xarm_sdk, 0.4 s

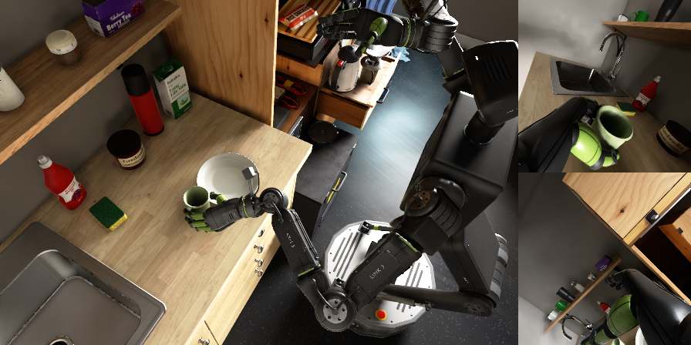R 383 100 510, 41 91 -4, 91 -41 5, 96, tips 15 -12 123, 21 106 124, 4 106 125, -13 107 122, -28 104 102. L 588 430 102, 87 -11 -48, -17 -98 -7, 59, tips 16 -10 124, 21 -84 125, 4 -84 125, -13 -82 122, -28 -81 109. Camera 194 767 990, 28 -48 -83, -86 -50 0
right.set_servo_cartesian([382.8, 100.1, 509.6, 130.6, -86.5, 115.0])
right.set_gripper_position(850)
right.move_thumb(14.9, -12.0, 123.1)
right.move_index(21.1, 105.6, 124.2)
right.move_middle(3.9, 106.3, 125.3)
right.move_ring(-12.6, 106.7, 121.6)
right.move_little(-28.1, 104.3, 102.2)
left.set_servo_cartesian([587.6, 429.6, 101.6, -171.1, -61.2, -17.6])
left.set_gripper_position(520)
left.move_thumb(15.7, -10.3, 124.1)
left.move_index(20.8, -84.3, 125.3)
left.move_middle(3.7, -83.7, 125.3)
left.move_ring(-12.5, -82.4, 121.7)
left.move_little(-27.7, -81.0, 109.3)

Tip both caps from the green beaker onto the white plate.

right.set_servo_cartesian([382.9, 100.0, 509.6, 129.3, -86.5, 116.3])
left.set_servo_cartesian([579.9, 413.4, 123.9, -158.2, -47.3, -33.2])
left.set_gripper_position(387)
left.move_thumb(15.2, -25.0, 122.9)
left.move_index(20.7, -76.7, 124.6)
left.move_middle(3.9, -78.2, 124.5)
left.move_ring(-12.3, -80.9, 121.6)
left.move_little(-27.7, -80.8, 109.3)
